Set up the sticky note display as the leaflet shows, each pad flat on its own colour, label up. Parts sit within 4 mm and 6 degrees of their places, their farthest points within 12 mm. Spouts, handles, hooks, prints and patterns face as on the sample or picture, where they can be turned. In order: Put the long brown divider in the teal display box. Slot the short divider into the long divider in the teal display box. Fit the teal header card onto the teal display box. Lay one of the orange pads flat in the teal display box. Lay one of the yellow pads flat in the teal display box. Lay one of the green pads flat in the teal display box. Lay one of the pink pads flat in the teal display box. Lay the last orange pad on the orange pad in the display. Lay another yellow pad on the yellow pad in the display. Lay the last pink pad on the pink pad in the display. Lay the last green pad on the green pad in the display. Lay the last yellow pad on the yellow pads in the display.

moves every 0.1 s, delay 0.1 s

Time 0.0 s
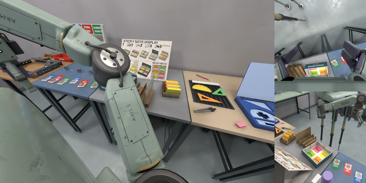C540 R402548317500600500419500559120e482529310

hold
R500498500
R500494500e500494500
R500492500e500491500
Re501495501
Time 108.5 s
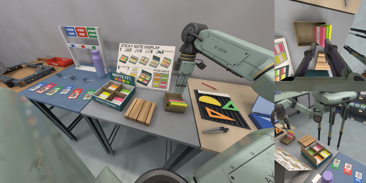C540 R555575343497598483483483403024e584535270

R500500500
hold
R500505499498500500500
R501511498495500501500
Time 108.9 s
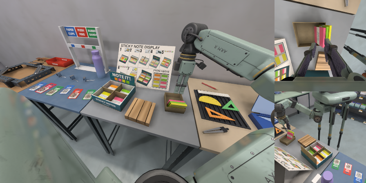C540 R555575343497598482483482403024e584535270

R502520497492500502500
R502526496490500502500
R501522497491500501500
R501515497493500501500
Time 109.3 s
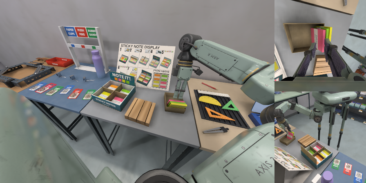C540 R556584342495595470484470406024e585539274

R500509498
R501507501
R502502507
R502499514
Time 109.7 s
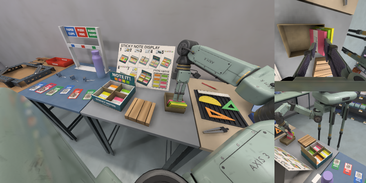C540 R556587342494594466484465408025e585542277

R503500517
R503500516502500500500
R502496510508500498500
R500492503515500497500
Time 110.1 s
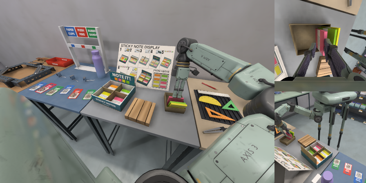C540 R557587348494594468484467407024e583542282

R499492495517500497500
R499495490515500498500
R498498489513500498500e512501468
R498498490512500498500e512507473
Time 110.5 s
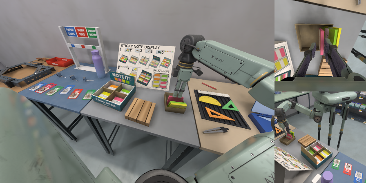C540 R557584346499600490483490402024e586539270

R499498494508500499500e508507484
hold
hold
hold
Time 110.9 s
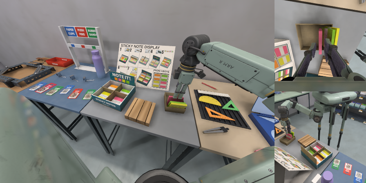C540 R556583344500600500483500401024e590541262

hold
hold
R500511500
R500519499500500500483
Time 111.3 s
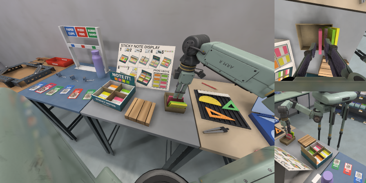C540 R556584344500600500483500401024e590541262

R501514499
R500505500
hold
hold
